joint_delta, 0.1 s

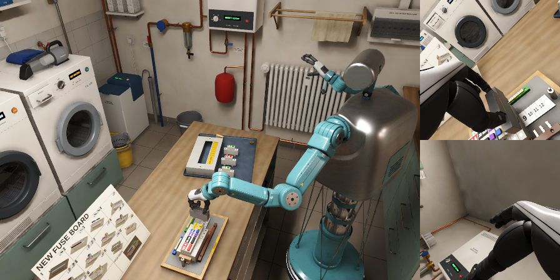R joints 38 61 -35 135 -29 -50 63, 529 -257 1294, 97 -11 -22, 25 32 91, 96, tips 15 -12 123, 21 106 124, 4 106 125. L joints -6 50 61 78 48 -81 -21, 275 743 1018, 0 0 -100, -87 -49 0, 21, tips 15 -21 124, 16 -73 125, 5 -40 64. Torso joints 387. Base. Camera -467 1245 2014, 64 -50 -58, -63 -78 -3

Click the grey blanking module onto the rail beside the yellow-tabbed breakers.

Rt500500500i500500500m500500500 L499473495507484527506486t505459483i505541481m500500500 B500500500
